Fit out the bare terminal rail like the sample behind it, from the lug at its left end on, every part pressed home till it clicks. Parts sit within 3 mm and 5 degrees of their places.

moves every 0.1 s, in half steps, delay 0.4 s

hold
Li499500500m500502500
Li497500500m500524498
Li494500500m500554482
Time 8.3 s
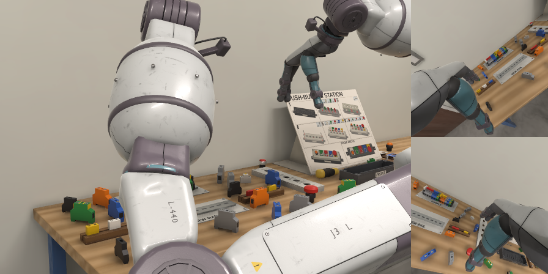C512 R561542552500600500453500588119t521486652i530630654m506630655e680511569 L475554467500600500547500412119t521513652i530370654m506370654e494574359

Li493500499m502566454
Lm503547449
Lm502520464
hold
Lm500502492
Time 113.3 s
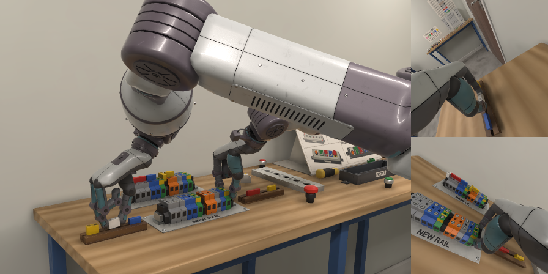C512 R516607554496600502444496583013t520534653i523581654m509555579e644536563 L447607503498600499579502562012t523467653i525424655m509444579e487506418

R498528501
R498512501t503513497i502485496
R498502501
R497492499t503515496i502484496
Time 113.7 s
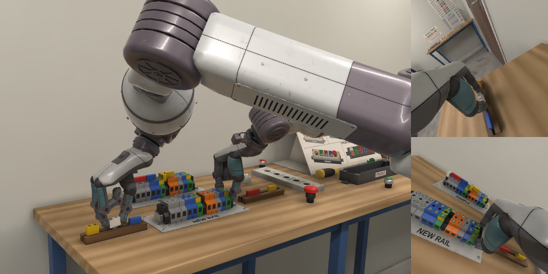C512 R516608554495600503444495583013t519536652i523582654m509555579e643536563 L447606503497600500579502562012t524467653i525424655m509444579e487506418

R499492498t503517496i502483496
R499492498
hold
hold
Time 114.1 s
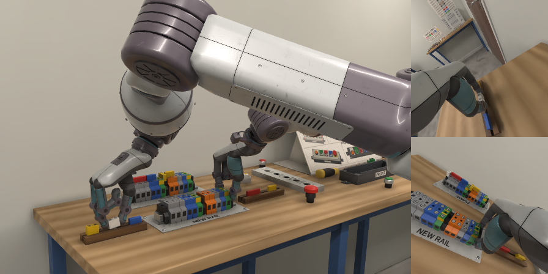C512 R516607554497600502444496583013t519535653i523581654m509555579e643536563 L446607503498600499579502562012t523467653i525424655m509444579e487506418

R499500498t503513497i502487497 L500476500
R499504498t501504499i501496499 L500448500
Rt501500500i500501500 L504414502500506500500
R500496500t500499500i500501500e496492498 L509402506500514500500
R500474500i500501500e502478499 L517426515500530500500
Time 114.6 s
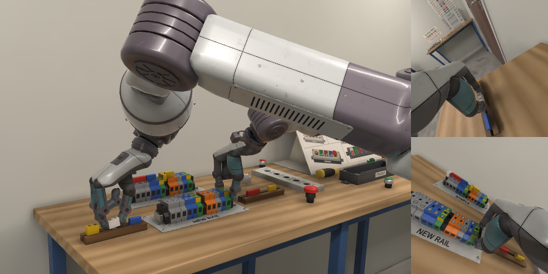C512 R516607554496600502444496582013t519534653i523581655m509555579e644536563 L446606503498600499579502562012t523467653i525424655m509444579e487505417

R503448501t500499500i500501500e507468500 L526464521498544501500
R523430516500504500500t500497500i499503500e523460506 L530490523498552501500
R548430535502510499500t501494500i499506500m500499505e549458515 L530496523500552500500
R574466556504514499500t502493500i499507500m500500507e566474523 L532502522500552500500
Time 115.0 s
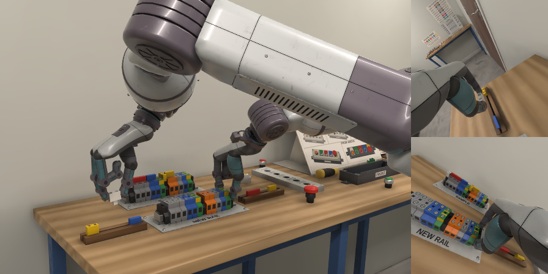C512 R516605554496600502444496582016t519532653i523583655m509555579e644534563 L448588505498600500585502552012t523467653i525424655m509444579e489498411

R587510564504516499500m500500507e577500527 L531500525500552500500
R577526559504516499500m500500507e563510522 L530502526502552499500
R554522540503512501500m500499506e543508514 L530502526502552499500t501482495
R525510519502506499500m500500503 L529502521502552499500
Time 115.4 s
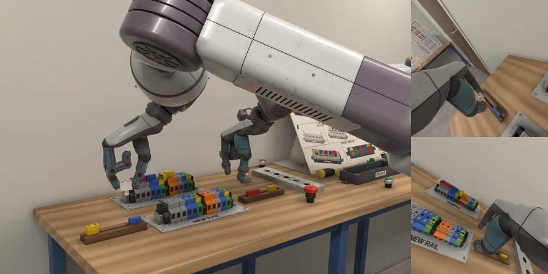C512 R525593560496600504449494586024t520527653i522588655m509555583e653526566 L455586510497600499599504516012t523467653i525424655m509444579e489499404

R508504504m500500503 L529502521502552499500
L527500522502552499500
L530502523502552499500
L531502525502552499500
